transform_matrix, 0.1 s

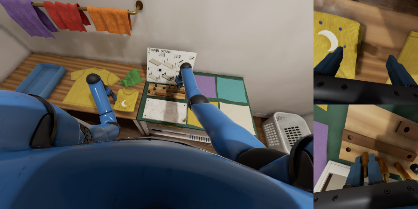R 663 -115 56, 1 0 -100, -50 87 0, 15. L 439 435 106, 0 0 -100, 0 100 0, 94. Base. Head 8 64. Camera 92 9 824, 43 6 -90, 14 -99 0
right matrix: -0.869 -0.495 0.005 0.663 -0.495 0.869 0.004 -0.115 -0.006 0.001 -1.000 0.056; gripper: 0.015
left matrix: -1.000 0.000 -0.001 0.439 0.000 1.000 0.000 0.435 0.001 0.000 -1.000 0.106; gripper: 0.094
base: 0.000 0.000 0.000
head: 0.139 1.118

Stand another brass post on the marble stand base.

right matrix: -0.869 -0.495 0.001 0.662 -0.495 0.869 0.001 -0.114 -0.001 0.000 -1.000 0.064; gripper: 0.000
left matrix: -1.000 0.000 0.000 0.439 0.000 1.000 0.000 0.435 0.000 0.000 -1.000 0.106
